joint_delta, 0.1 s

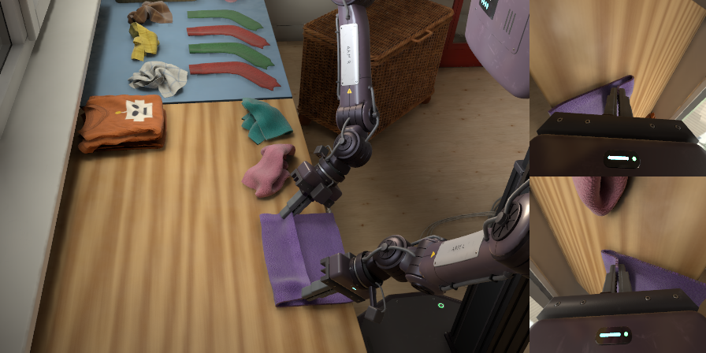R joints 51 30 -129 85 26 -45 13, 442 -99 790, 68 17 -71, -72 0 -69, 3. L joints 45 39 -122 87 29 -33 3, 435 130 793, 67 -26 -70, 72 0 69, 3. Torso joints 887. Base. Camera 645 842 1717, -12 -75 -65, -99 13 3

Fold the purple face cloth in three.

R474489497476558502463502 L481481488472550502480498 B500500500
